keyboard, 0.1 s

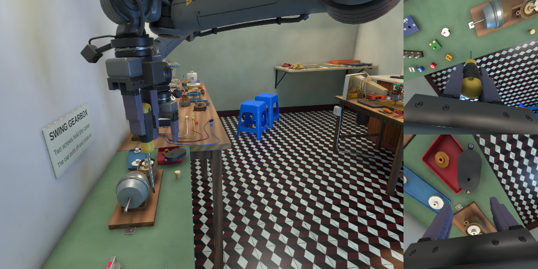R -139 292 775, 0 100 0, 93 0 -37, 70. L -113 139 437, 1 100 0, 45 0 89, 30. Base. Camera 409, -2 35 94, 100 4 0

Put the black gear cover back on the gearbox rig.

R> d5 f7 w10 e4 L> x30
